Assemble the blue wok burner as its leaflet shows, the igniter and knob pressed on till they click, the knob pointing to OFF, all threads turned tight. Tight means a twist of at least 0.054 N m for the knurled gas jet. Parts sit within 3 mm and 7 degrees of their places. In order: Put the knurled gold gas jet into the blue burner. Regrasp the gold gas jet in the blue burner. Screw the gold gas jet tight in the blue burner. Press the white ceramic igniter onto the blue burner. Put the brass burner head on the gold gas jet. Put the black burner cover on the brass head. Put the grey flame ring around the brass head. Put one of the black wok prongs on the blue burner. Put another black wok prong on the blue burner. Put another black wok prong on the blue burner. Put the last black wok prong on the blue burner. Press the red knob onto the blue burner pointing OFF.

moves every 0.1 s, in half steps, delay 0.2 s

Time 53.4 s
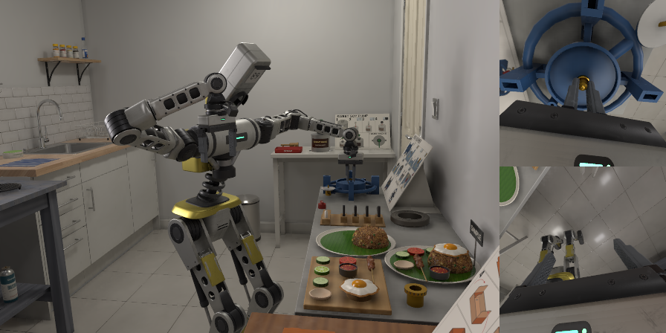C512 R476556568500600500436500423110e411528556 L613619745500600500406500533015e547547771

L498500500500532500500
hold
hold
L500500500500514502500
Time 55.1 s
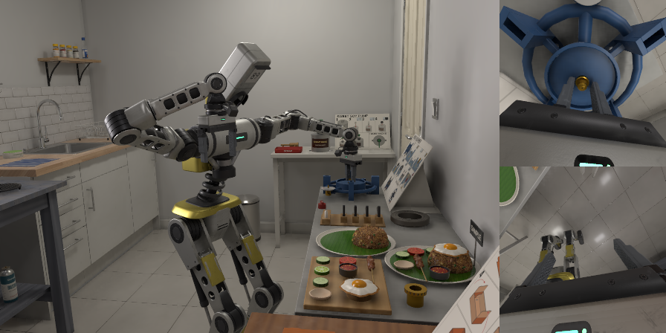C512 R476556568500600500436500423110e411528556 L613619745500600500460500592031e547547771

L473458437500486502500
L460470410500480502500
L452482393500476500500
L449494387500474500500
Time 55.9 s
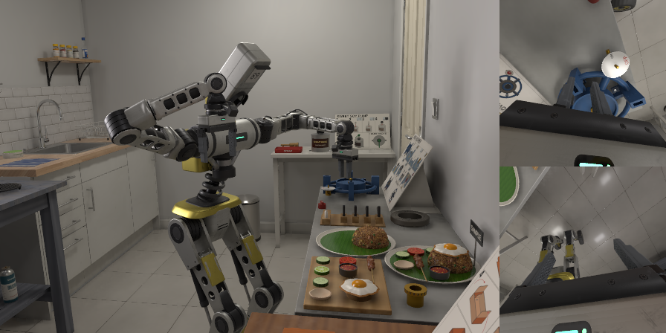C512 R476556568500600500436500423110e411528556 L599608714500600500440500580031e552548768

L449506385500474502500
L449506385498474502500e568522422
L447506385498474500500
L449504385500474500500
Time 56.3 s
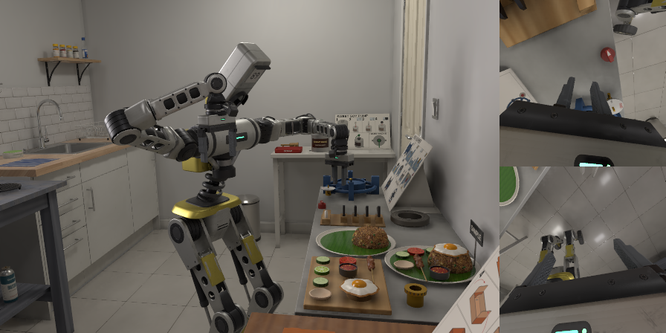C512 R476556568500600500436500423110e411528556 L588609688500600501426500567031e565553757

L447506385500474500500
L449506385498474500500
L452508391498476500500e532512386
L460520412498480500500e518510406
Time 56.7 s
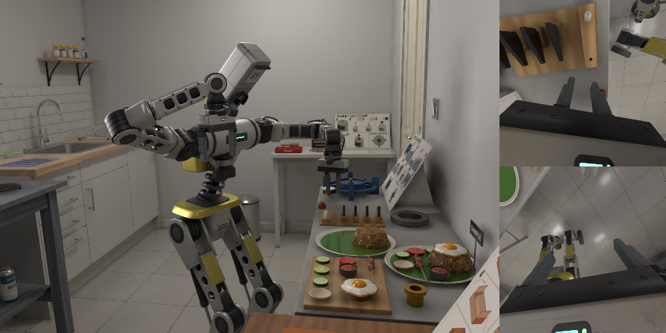C512 R476556568500600500436500423110e411528556 L576610663500600501414500551031e579558734

L471534435500486500500e507522431
L484550466500492500500e500526464
L495558487
L500548498
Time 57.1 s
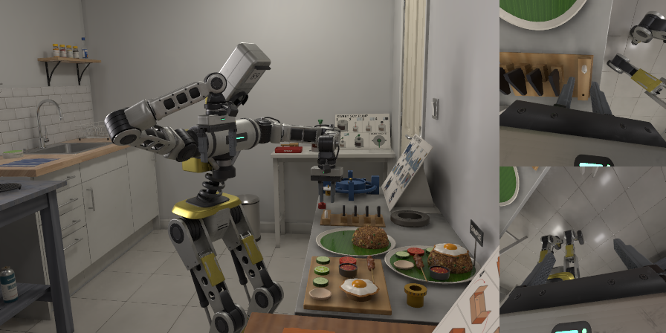C512 R476556568500600500436500423110e411528556 L568615643500600501407500538031e583562713

L500532500
L500518502
L500508500
L500504500
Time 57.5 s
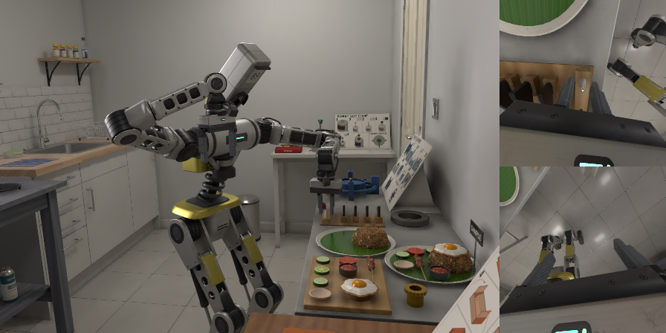C512 R476556568500600500436500423110e411528556 L567625641500600500407500536031e583567711

hold
hold
hold
L500500500500500500470
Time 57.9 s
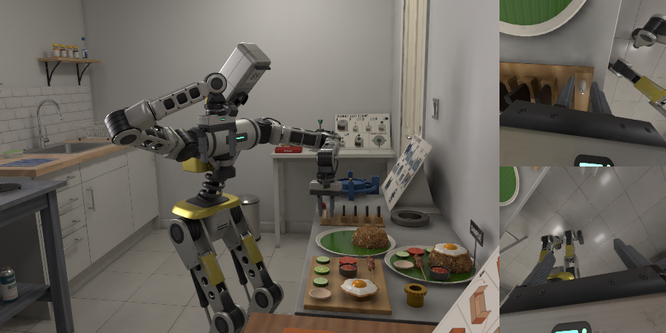C512 R476556568500600500436500423110e411528556 L567626641500600500407500537031e583567711

hold
hold
hold
L500488500
L500468500
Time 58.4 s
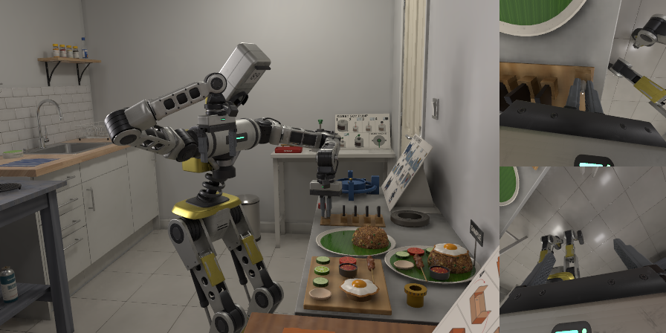C512 R476556568500600500436500423110e411528556 L567626641500600500407500537011e583567711

L510452517500496500500
L525450546500492502500
L542456572500488500500
L553466595500484500500
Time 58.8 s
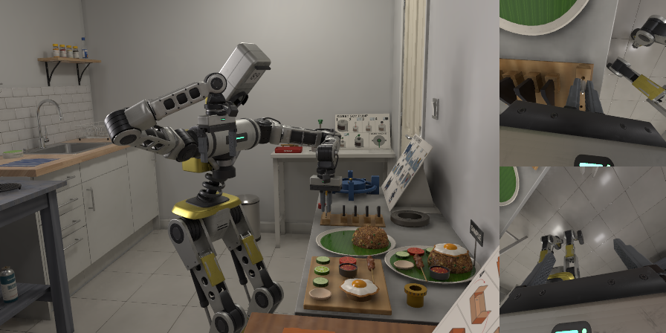C512 R476556568500600500436500423110e411528556 L568620642500600500407500535011e583565713

L560474608500480500500
L562478612500480500500
L562478610502482500500
L562478610502482500500
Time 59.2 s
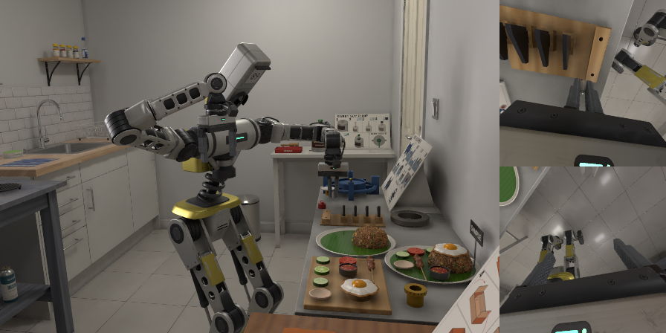C512 R476556568500600500436500423110e411528556 L579612662500600499403500524011e579559735

L562478612502480500500
L560480612500480500500
L560480610500480500500
L562480610502480500500
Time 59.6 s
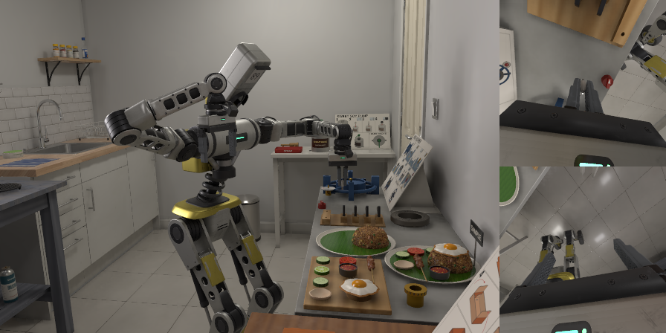C512 R476556568500600500436500423110e411528556 L592607687500600500400500510011e567554755

L562486612502480500500
L564494612502480500500
L562504612500482500500
L562512610500482498500
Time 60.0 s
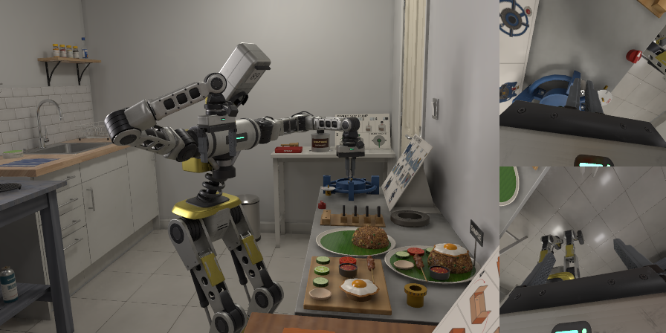C512 R476556568500600500436500423110e411528556 L606603711500600500400500494011e557550765

L562516612502480498500
L562518612502480498500
L559520602502482498500
L549522585502484500500
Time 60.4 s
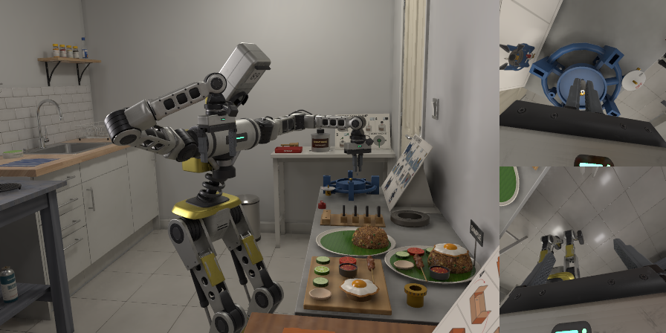C512 R476556568500600500436500423110e411528556 L619605736499600499402499480011e554549767

L537524560502490500500
L522524532502494498500
L509518511
L502510502
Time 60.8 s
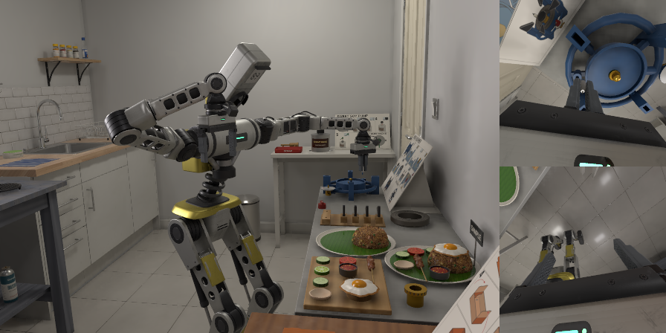C512 R476556568500600500436500423110e411528556 L629610755499600499405499469011e558550764

L502506500
L500504498
L500502498
hold
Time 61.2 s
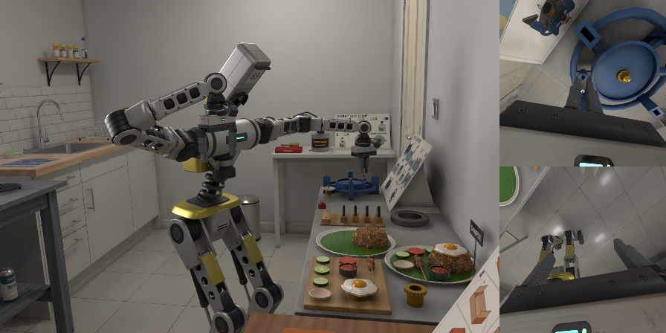C512 R476556568500600500436500423110e411528556 L631612757500600500405500467011e559551763

L500500500
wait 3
L500502500
L500506500
L500510500
L500512500
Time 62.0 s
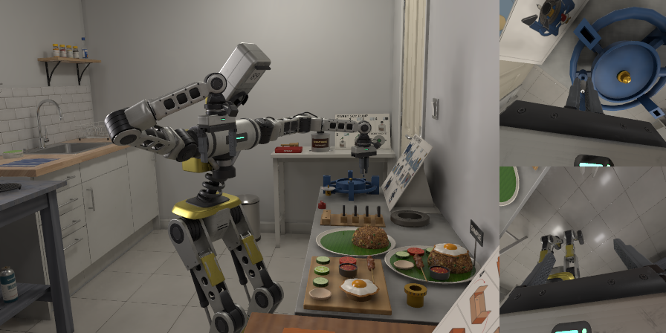C512 R476556568500600500436500423110e411528556 L631613757500600500405500468011e559551763

L500510500
L500510500
L500512500
L500512500
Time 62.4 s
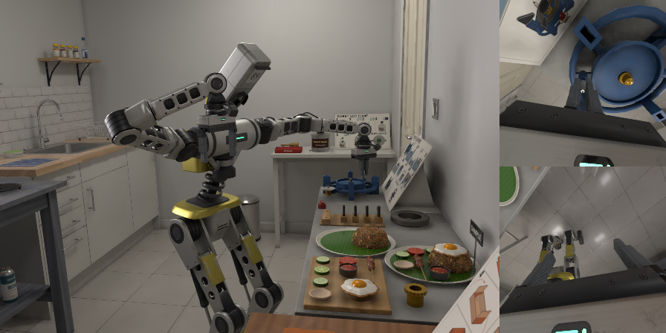C512 R476556568500600500436500423110e411528556 L631615757500600500405500468011e559551763

L500510500
L500510500
L500510500
L500514500
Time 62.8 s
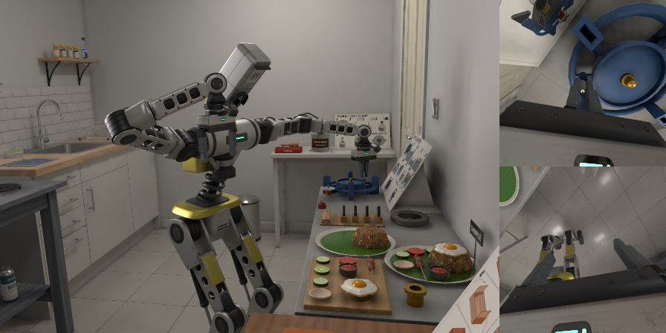C512 R476556568500600500436500423110e411528556 L631618757500600500405500468011e559551763

L500518500
L500522500
L500526500
L502504502
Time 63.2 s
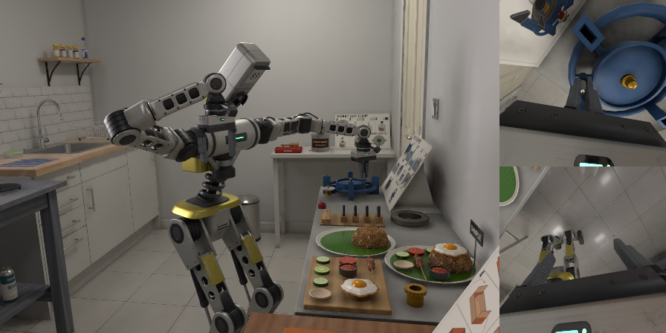C512 R476556568500600500436500423110e411528556 L631618757501600500405501467011e559551762

L500504500
hold
hold
hold
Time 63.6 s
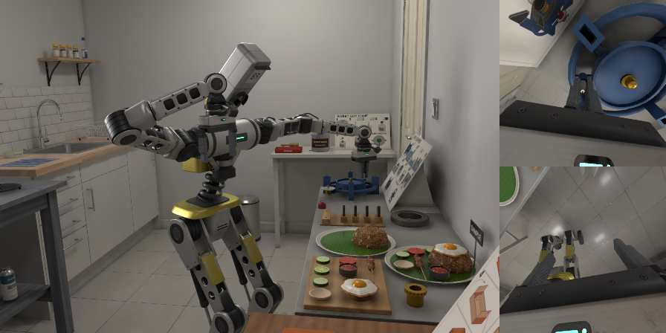C512 R476556568500600500436500423110e411528556 L631618757500600500405500468011e559552762

hold
L500500500
L500496500
hold
L500496500500500500500
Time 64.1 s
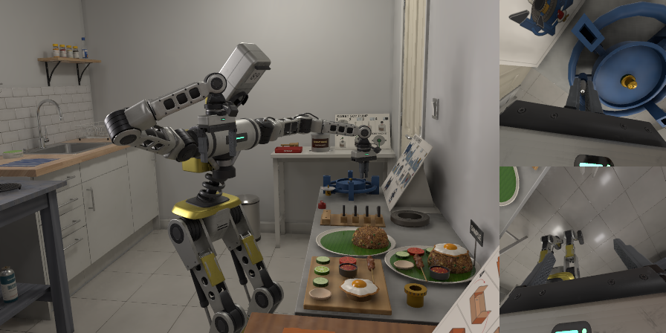C512 R476556568500600500436500423110e411528556 L631618757500600500405500468011e559552762

hold
hold
L500500500
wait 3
L500500500500500500540
L500500500500500500540
L500500500500500500536
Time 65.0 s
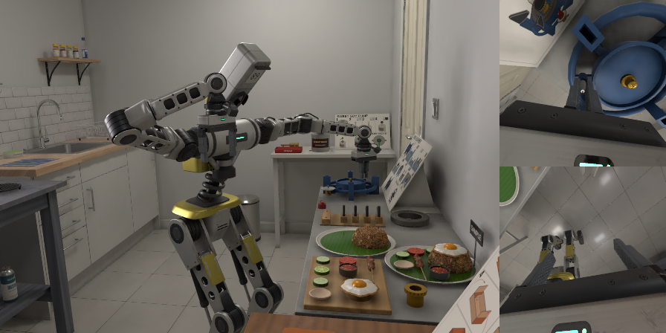C512 R476556568500600500436500423110e411528556 L631618757500600500405500468011e559552762

hold
hold
hold
L500488500
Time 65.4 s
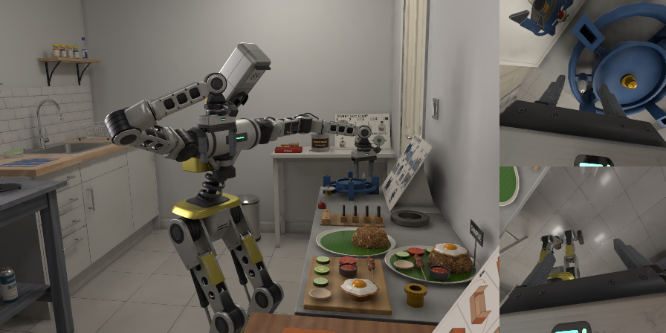C512 R476556568500600500436500423110e411528556 L631618757500600500405500468065e559552762

L500458500
L491442491
L468454469
L448476447
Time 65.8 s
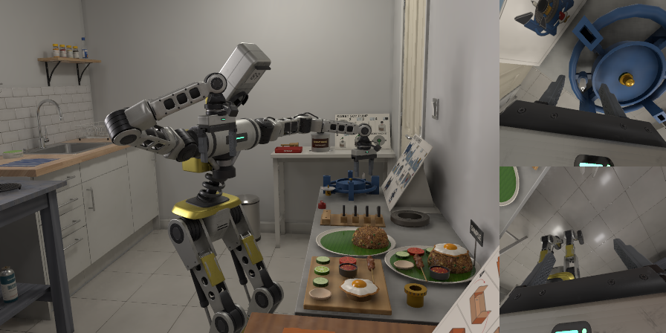C512 R476556568500600500436500423110e411528556 L631616757500600500405500468065e559551763

L430492431
L421500422
L423502422
L432504431
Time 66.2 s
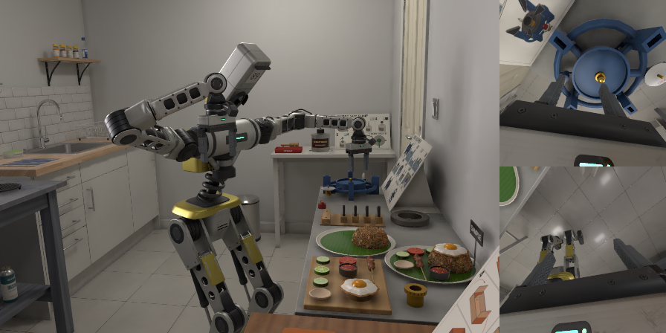C512 R476556568500600500436500423110e411528556 L620607746501600500405501468065e552547768

L446504446
L462502464e492504505
L482500484
L495500494
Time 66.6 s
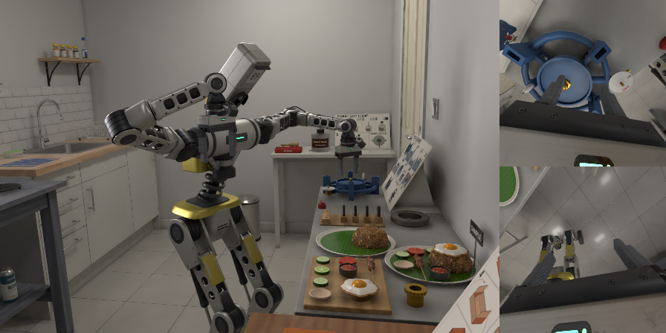C512 R476556568500600500436500423110e411528556 L606608732501600501405501468065e546544771

hold
hold
B500500499
B502500494
B504500486
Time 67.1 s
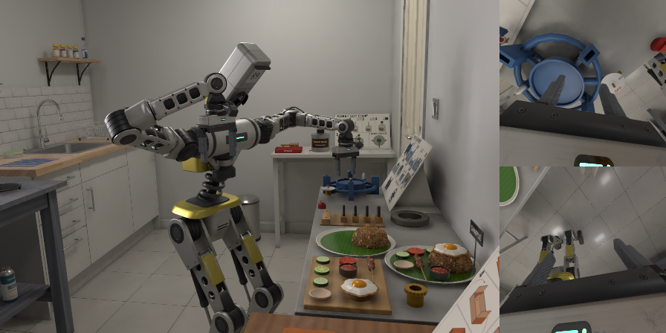C512 R476556568500600500436500423110e411528556 L604608729500600500405500468065e545545772

B506500477
L502500498 B508500468
R498500500 B510500460
B512499453
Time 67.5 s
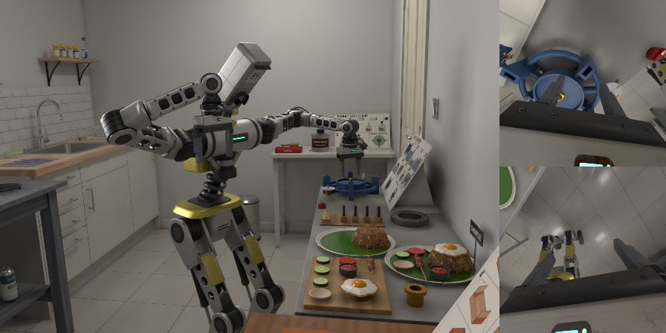C512 R472556567500600500432500426110e407528557 L608608721500600500404500473065e551545768

L500500498 B514499447
B516499441
B517499435
B518499430
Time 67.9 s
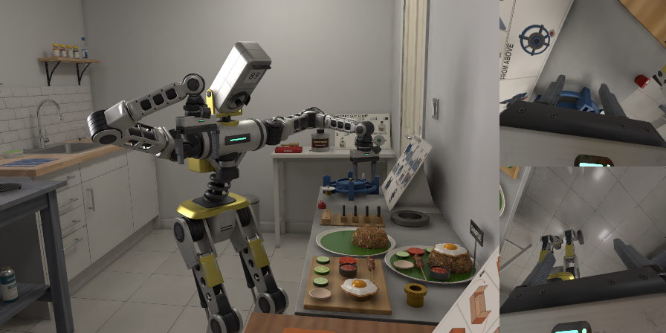C512 R460556563500600500422500437110e395528563 L618608694500600500401500487065e567545751

B519499426
R498500500 L500500498 B520499423
B521498421
B521498420
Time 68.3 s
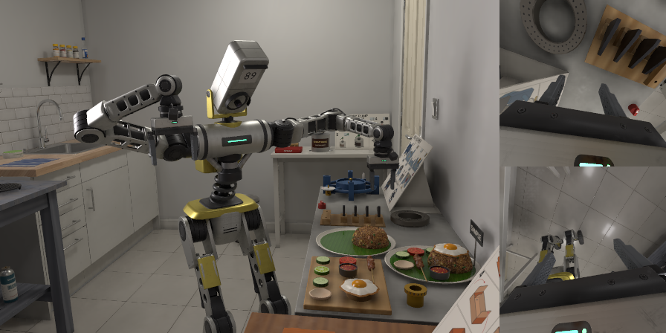C512 R445556561500600500412500453110e379528575 L624608660500600500400500506065e587545722

B521498419
R500500500 B521499419
B521499421
B520499423
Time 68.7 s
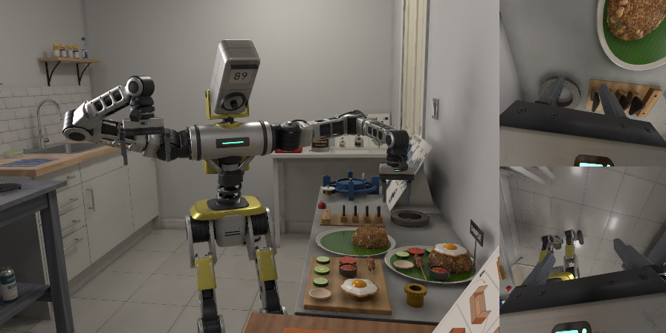C512 R422556563500600500402500479110e364529592 L622608609500600500406500534065e602545683

B519498426
B518498430
B517499435
B515500441
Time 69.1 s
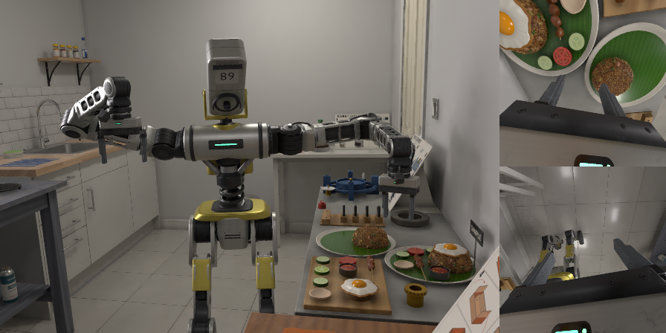C512 R403556569500600500400500503110e355529611 L609608567500600500416500555065e607545644

L502500502 B513499447
B512499454
R500500500 B510500461
R502500498 B508500469
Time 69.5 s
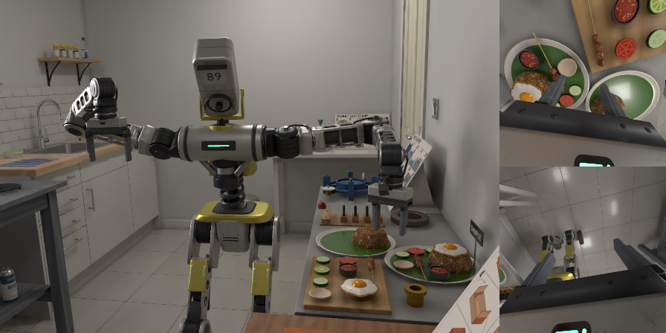C512 R392556576500600500402500518110e350529628 L595608542500600500426500567065e604545613

L502500502 B506500477
B504500486
L502500502 B502500494
R502500500
